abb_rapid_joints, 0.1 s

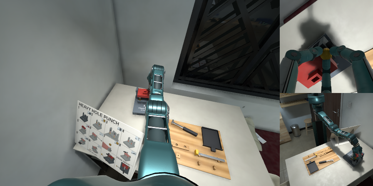R joints -27 62 41 10 -60 155, 678 306 153, 14 -4 -99, -67 -74 -6, 18, tips 0 -18 152, 15 8 152, -15 9 152. Torso joints 645. Base. Head 34 46. Camera 97 46 742, 58 39 -71, 56 -83 0
MoveAbsJ [-26.9,62.1,41.0,9.8,-59.9,155.1], vmax, fine, tool0;
g_MoveTo 18.2;
Set_thumb [0.0,-17.9,151.8];
Set_index [14.6,8.5,151.7];
Set_middle [-15.1,8.7,151.7];
Set_torso [645.3];
Set_base [0.0,0.0,0.0];
Set_head [34.1,45.5];

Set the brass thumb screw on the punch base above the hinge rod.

MoveAbsJ [-26.9,62.1,40.7,9.8,-59.5,155.0], vmax, fine, tool0;
g_MoveTo 3.5;
Set_thumb [0.0,-9.1,147.8];
Set_index [2.3,1.6,145.0];
Set_middle [-2.6,1.8,145.0];
